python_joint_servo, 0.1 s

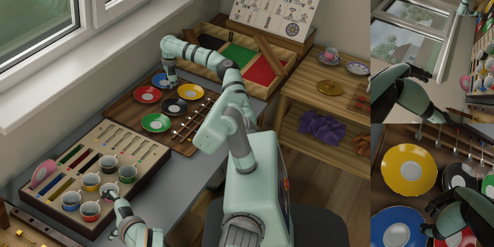R joints 72 102 -57 58 144 -111 -108, 481 -677 59, 29 -47 -83, -43 71 -55, 20, tips 12 23 104, 20 56 105, 5 55 105. L joints 29 87 48 113 142 -81 -5, 470 309 330, 58 -26 -77, -30 81 -50, 81, tips 13 10 103, 18 -89 104, 3 -90 105. Torso joints 72. Camera 241 1026 1259, 7 -77 -64, -99 -15 7
right.servo_j([1.250, 1.787, -0.993, 1.019, 2.515, -1.940, -1.879])
right.gripper.move(0.020)
right.move_thumb(0.012, 0.023, 0.104)
right.move_index(0.020, 0.056, 0.105)
right.move_middle(0.005, 0.055, 0.105)
left.servo_j([0.508, 1.527, 0.844, 1.978, 2.487, -1.409, -0.095])
left.gripper.move(0.081)
left.move_thumb(0.013, 0.010, 0.103)
left.move_index(0.018, -0.089, 0.104)
left.move_middle(0.003, -0.090, 0.105)
torso.move(0.072)

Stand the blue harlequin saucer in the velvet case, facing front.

right.servo_j([1.231, 1.784, -0.995, 0.992, 2.506, -1.920, -1.921])
left.move_middle(0.003, -0.089, 0.105)
